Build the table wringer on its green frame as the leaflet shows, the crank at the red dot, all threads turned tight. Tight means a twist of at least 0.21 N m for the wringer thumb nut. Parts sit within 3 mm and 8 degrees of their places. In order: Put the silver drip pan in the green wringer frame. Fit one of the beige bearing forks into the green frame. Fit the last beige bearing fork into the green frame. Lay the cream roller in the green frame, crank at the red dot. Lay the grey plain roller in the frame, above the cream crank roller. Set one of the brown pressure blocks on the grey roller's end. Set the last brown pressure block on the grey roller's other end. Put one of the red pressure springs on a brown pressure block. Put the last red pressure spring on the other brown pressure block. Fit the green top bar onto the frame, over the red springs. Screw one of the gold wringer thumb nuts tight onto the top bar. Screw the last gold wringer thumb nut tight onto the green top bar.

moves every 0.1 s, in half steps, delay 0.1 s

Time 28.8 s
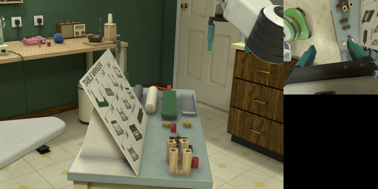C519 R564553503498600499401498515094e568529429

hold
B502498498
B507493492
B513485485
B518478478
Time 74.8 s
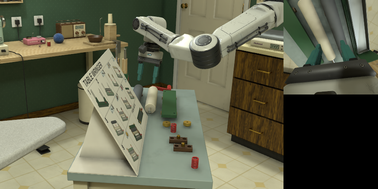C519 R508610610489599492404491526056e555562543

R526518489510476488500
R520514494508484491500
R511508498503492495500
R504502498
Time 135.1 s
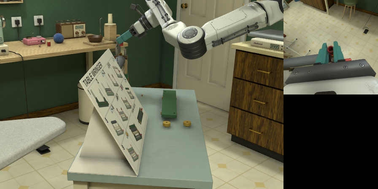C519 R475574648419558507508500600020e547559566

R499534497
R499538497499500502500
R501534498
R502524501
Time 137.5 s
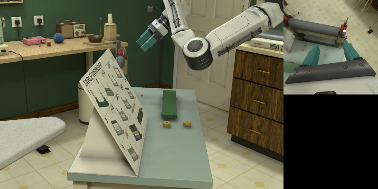C519 R501578636431572492473485595074e552569565

R552504457514472483500e461402446
R553510448513468480500e472410448
R553514448513466480500e487438454
R552516450515468481500e499462457
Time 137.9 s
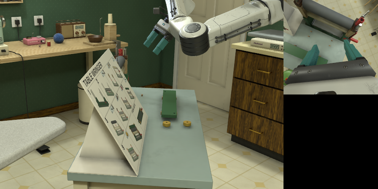C519 R514580625444582485449480584076e546551553

R550520449515468481500e508480455
R547524449515468481500e513490454
R544528450515468481500e517490449
R542532451515468481500e519490448
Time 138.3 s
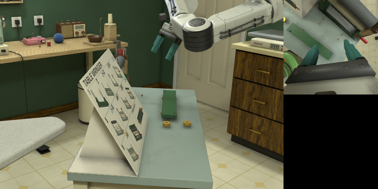C519 R523584616457589484431479569076e548549546

R538536453515470481500e523490443
R533534457514472483500e524488449
R522530466511478486500e520486458
R515530474509480489500e517488466
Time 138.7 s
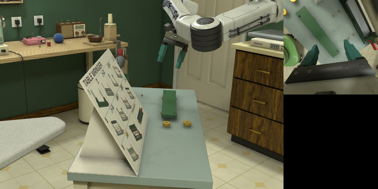C519 R530591606472595486415483551076e553546534

R513536473510478488500e520494465
R512544470513476484500e528508464
R508554469514472483500e536532466
R503558473514470483500
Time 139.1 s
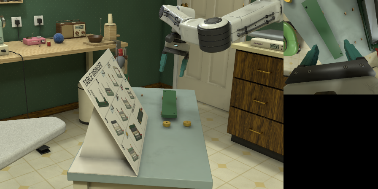C519 R533600600484598490407488534076e558545526

R500562478514470483500
R495556482513472484500
R493546488510478488500
R494530494507486493500
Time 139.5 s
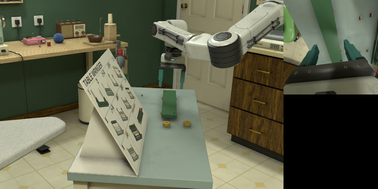C519 R532612596498600497401498513076e566556522

hold
hold
R500498500500500500500
hold
R500504500
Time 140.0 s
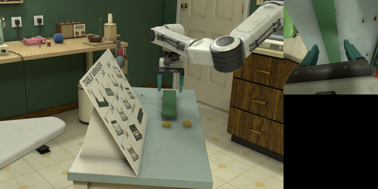C519 R532615596500600500400500508076e568559521

R502514501
R502528501
R500544500
R500552500
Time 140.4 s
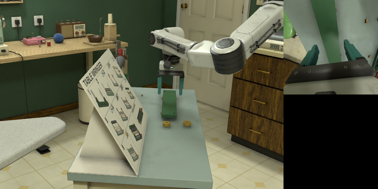C519 R532621596500600500400500508076e569562522

R500546500
R500536500
R500526500500498500500
R500518500
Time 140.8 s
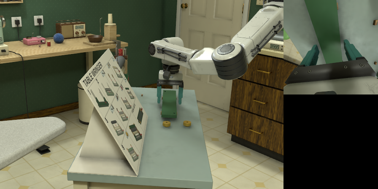C519 R532629596500600500400500508076e571566523

hold
hold
R502498501500500500466
hold
hold
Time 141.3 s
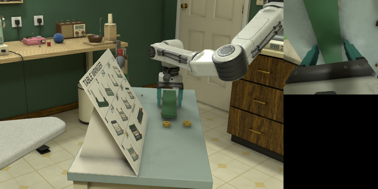C519 R532630596500600500400500507076e571566523

R500500500
hold
hold
hold
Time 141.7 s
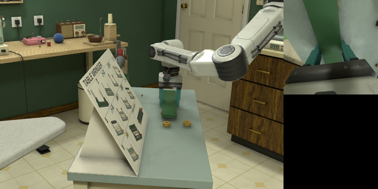C519 R532630596500600500400500507058e571567523

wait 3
R500486500
R497468501
R490438505e478466498
R478414512
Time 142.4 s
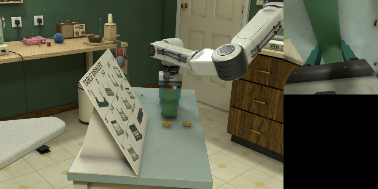C519 R532628596500600500400500508058e571565523

R463404517
R453406522
R445410526
R439416532
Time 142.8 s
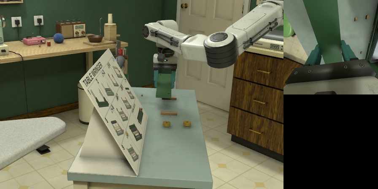C519 R524609599500600500400500507058e562556526

R433420533e451444542
R429424533e453444546
R426428533e456442550
R426432533
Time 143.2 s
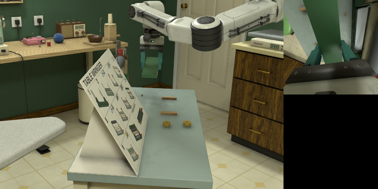C519 R510592606501600500400501508058e552544535

R425434530501502503500
R430440526
R448456521
R468472513
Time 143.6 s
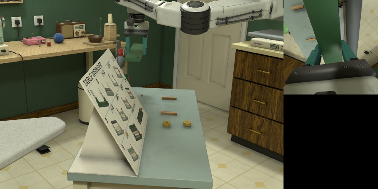C519 R494579612500600500400500508058e544534547

R483486504
hold
hold
hold
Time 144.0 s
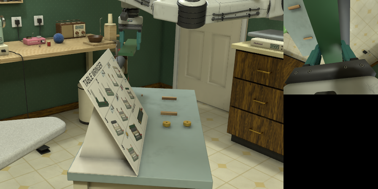C519 R490576614500600500400500508058e542531551

R487498501
R469498504
R449498505498500499500
R437498505
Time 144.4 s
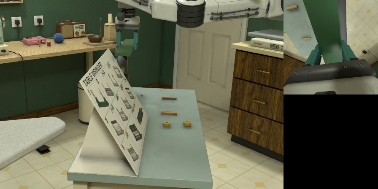C519 R485576615500600500400500508058e541530554

R449502505
R470506502
R487504501
hold
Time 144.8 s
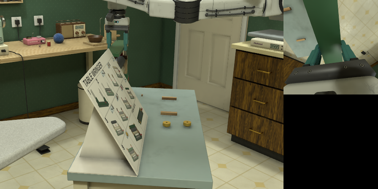C519 R476578615500600499400500508058e539528563

hold
R501496498
hold
hold
R500500500500498500500
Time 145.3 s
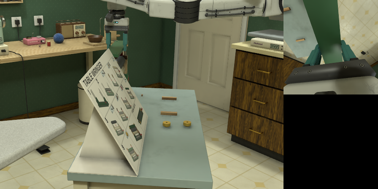C519 R476578615500600499400500508058e539528563

R499506502
R499508502
R500506500
R501502498
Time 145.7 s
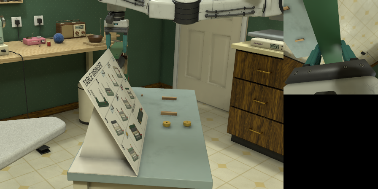C519 R476580615500600499400500507058e539529564

hold
hold
hold
R500502500
R500510500
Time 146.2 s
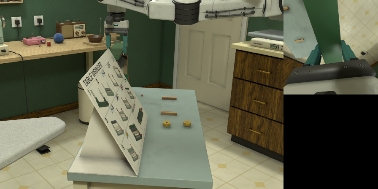C519 R476580615500600499400500507058e539529563

R500514500e501502498
R500514500500500500514e501500498
hold
hold
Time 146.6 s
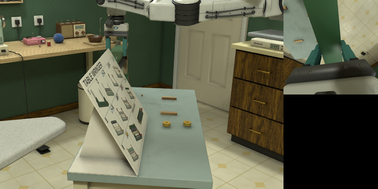C519 R475583615500600499400500508058e539530563

hold
hold
hold
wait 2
R502484501
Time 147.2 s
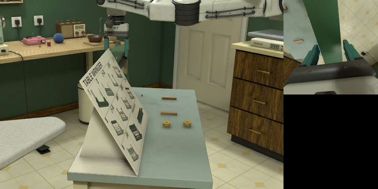C519 R475584615500600499400500507072e539530563

R506466499500498500500
R523446486500488500500
R543434473500476500471e510494447
R562438456500466500500e518506428
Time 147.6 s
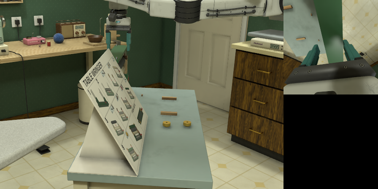C519 R480573613500600499400500499072e540528557

R572456444500462500500
R576478435501460498500e535518409
R577500429501460498500e541510403
R574518426501460498500e548510405
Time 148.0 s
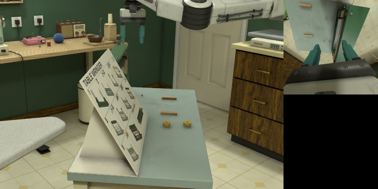C519 R494568602499600500403499474060e545530544

R571532424499462497500e552508409
R565544425499462497500e558510414
R561552425501460498500e563510417
R556558424501460498500e568522425
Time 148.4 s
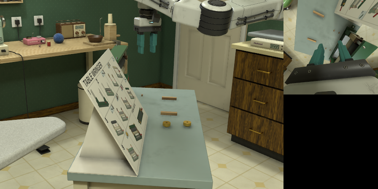C519 R510577584499600500417499444043e559533519

R552562427499460497500e567536436
R548566429498460499500e569544445
R546570430500462500500e572546451
R538572430500462500500
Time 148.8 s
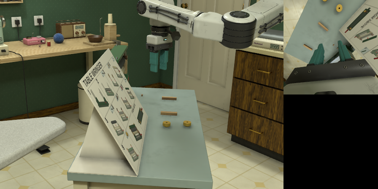C519 R519589570500600500434500425043e571539510

R535574432500460500500
R528578435500460500500
R522580436500462500500
R511582438500464500500e553540489
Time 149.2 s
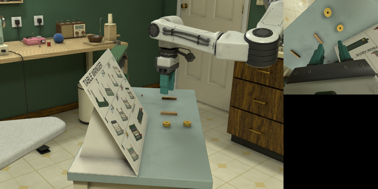C519 R526606556500600500459500409043e587550502

R501578443500464500500
R494560458500472500500
R492538476500484500500
R495516490498492499500
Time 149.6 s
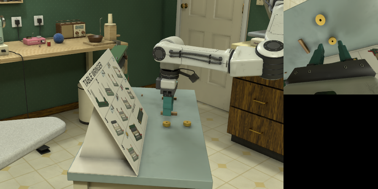C519 R526620545500600500480500402043e596558501

hold
hold
R500500500
R500502500
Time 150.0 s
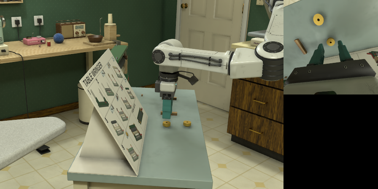C519 R526622545500600500483500402043e596559501

R500512500
R499522502502502501500
R499534502
R500540500
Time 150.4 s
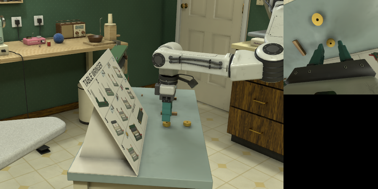C519 R525625545500600500482500402043e596560502

R500534500
R500524500499500502500
R500514500
hold
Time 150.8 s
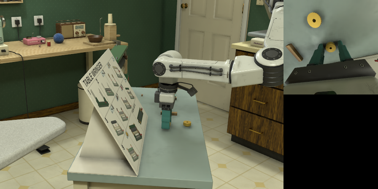C519 R525632545499600500482500402043e597564504

hold
R500498500500500500460
R500498500500500500460
R500500500500500500460
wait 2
R500498500500500500462
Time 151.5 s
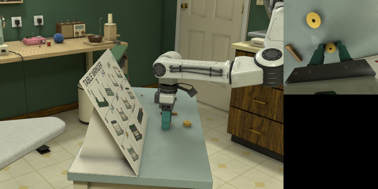C519 R525632545499600500482500402033e597564504

hold
hold
hold
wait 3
R499484502500496500500
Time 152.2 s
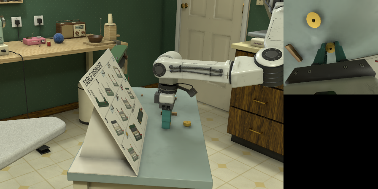C519 R525632545499600500482500402027e597564504

R498470503500492500500
R493458507500480500500e488482497
R488452511500468500500
R484452514500464500500
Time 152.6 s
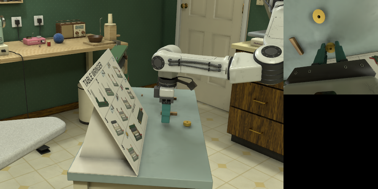C519 R524624546499600500496500400027e595561503

R481456514500462500500
R480456516500460500500
R480458516500462500500
R480460516500462500500
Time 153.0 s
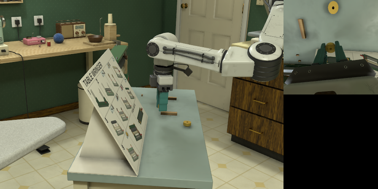C519 R520616549499600500521500402027e591560505

R479460517501462498500e470488509
R478460519500462500500e470486509
R476460518500462500500e471486512
R478460519500462500500e471490515
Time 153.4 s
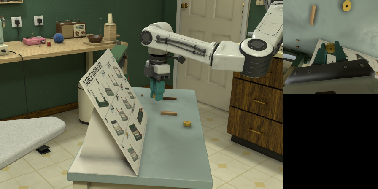C519 R515607553500600500548500412027e585558507

R476462518500462500500e468474508
R475464520500462500500e466462504
R475462520502462501500e467468510
R476462522502460501500e468470513
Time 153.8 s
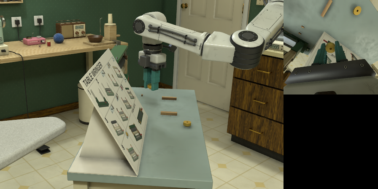C519 R510599557500600500571500429027e578553509

R474464521500460500500e467460510
R473464520500462500500e468464513
R474464521500462500500e469476518
R474464521500462500500e469480523
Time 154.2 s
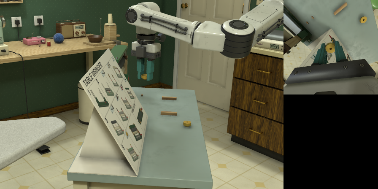C519 R504592561500600500588500453027e571546512

R473466523500462500500e472470518
R473466523500462500500e470458516
R471466522499462502500e471462519
R471468522502462501500
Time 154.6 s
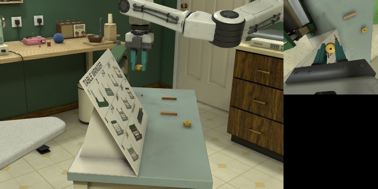C519 R499584566500600500598500480027e564539516

R473468523502462501500
R470468524500462500500
R469470525500462500500
R469472525500462500500
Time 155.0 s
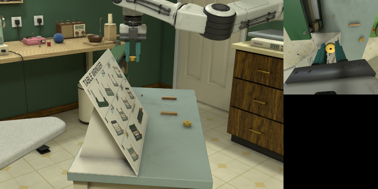C519 R491577572500600500599500512027e557534523

R469472525500462500500
R468474524499462502500
R466478526499462502500
R465484528500462500500
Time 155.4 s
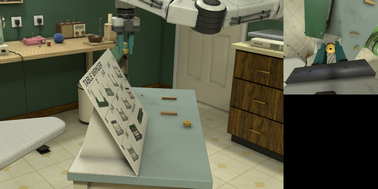C519 R485572576500600500593500536027e552531529

R465490528500462500500e475500546
R471498522500468500500e479502539
R480504516500478500500
R490502508499488502500
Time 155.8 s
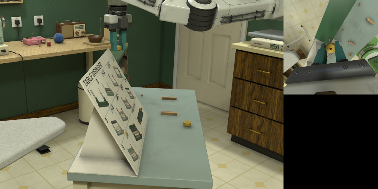C519 R479571582501600500581500558027e547530538

hold
hold
hold
R500510500
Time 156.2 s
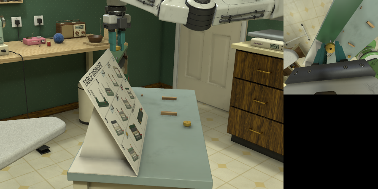C519 R478571582500600499579501561027e546530540

R500520500
R501526498503502499500
R501526498
R501522498500500500500
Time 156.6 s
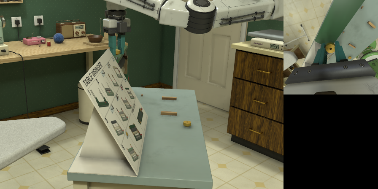C519 R478576582500600501580500561027e547532540

R500516500
hold
R500502500
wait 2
R500502500500534500500
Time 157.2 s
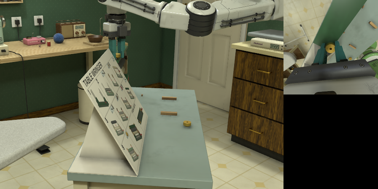C519 R478578582500600500580500561027e547535539

R500502500500568500500
R498502499500592500500e499486497
R498502499500606500500
R500502500499612502500
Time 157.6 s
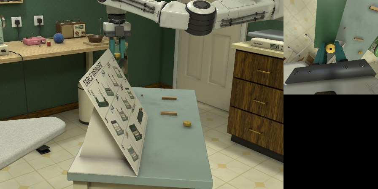C519 R478578582500600500597500523027e547533539

R500502500499614502500
R500502500500614500500e499490497
R500502500500614500500
R501502498500614500500
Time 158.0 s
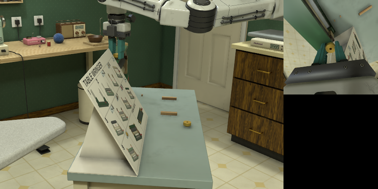C519 R478578582500600500577500436027e547531539

R501502498500614500500
R501502498500612500500
R501502498500612500500
R501502498500612500500
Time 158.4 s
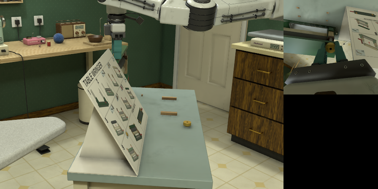C519 R478578582500600500504500400027e547531539

R501502498500614500500
R501502498500614500500
R501502498500612500500
R501502498500612500500
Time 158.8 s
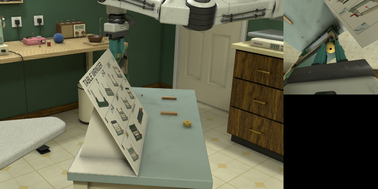C519 R478578583500600500436500423027e547530539

R501502498500612500500
R499502497500612500500
R499502497500614500500
R499502497501614503500
